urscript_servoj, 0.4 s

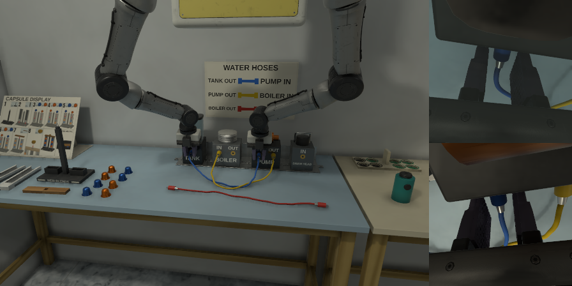R joints 29 20 -86 79 23 -63 76, 364 -69 75, 18 -1 -98, -2 -100 0, 27. L joints 14 34 -61 85 22 -58 51, 370 220 74, 19 0 -98, -3 -100 0, 27. Torso joints 661. Base. Camera -822 -46 549, 93 13 -34, 13 -99 -1
servoj([0.5068, 0.3432, -1.4966, 1.3767, 0.3933, -1.0966, 1.3273]) # right
rq_move(183) # right
servoj([0.2433, 0.5897, -1.0572, 1.4805, 0.3844, -1.0045, 0.8862]) # left
rq_move(183) # left
set_torso([0.661])
set_base([0.000, 0.000, 0.0000])

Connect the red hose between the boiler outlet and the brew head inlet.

servoj([0.4822, 0.4070, -1.4873, 1.5322, 0.3561, -1.1949, 1.4529]) # right
rq_move(110) # right
servoj([0.1876, 0.6318, -1.0241, 1.6207, 0.3395, -1.0915, 0.9962]) # left
rq_move(110) # left
set_base([0.000, 0.000, -0.0002])
